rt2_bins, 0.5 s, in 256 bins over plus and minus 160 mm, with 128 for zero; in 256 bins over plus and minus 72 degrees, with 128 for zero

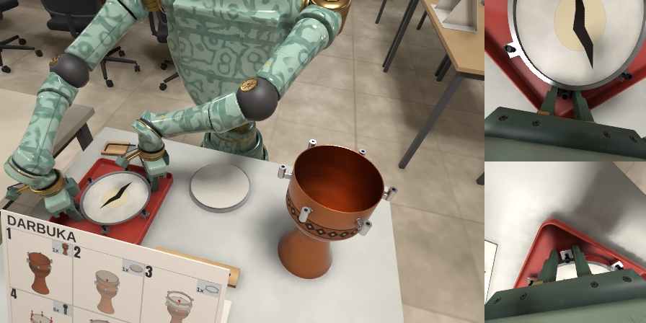R 548 -295 17, -9 10 -99, -72 -69 0, 29. L 397 -146 17, 9 -10 -99, -72 -69 0, 28. Base. Camera 896 220 732, -68 -13 -72, -25 97 5

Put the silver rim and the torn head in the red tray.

0 130 126 131 128 128 128 190 125 130 131 128 128 128 190 128 128 128
